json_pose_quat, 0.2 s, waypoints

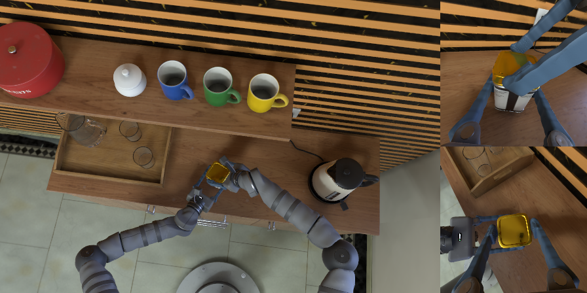R 641 119 122, 21 52 -83, 93 -38 0, 80. L 643 119 59, 86 -35 -36, -38 -93 0, 73. Camera 384 75 1405, 27 4 -96, 18 -98 1
{"right": {"position": [0.641, 0.119, 0.122], "rotation": [0.164, -0.793, -0.533, -0.244], "gripper": 0.080}, "left": {"position": [0.643, 0.119, 0.059], "rotation": [0.110, 0.809, -0.159, 0.556], "gripper": 0.073}}

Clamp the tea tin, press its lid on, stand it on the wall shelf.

{"right": {"position": [0.641, 0.119, 0.104], "rotation": [0.163, -0.794, -0.533, -0.241], "gripper": 0.070}, "left": {"rotation": [0.109, 0.809, -0.159, 0.556], "gripper": 0.063}}
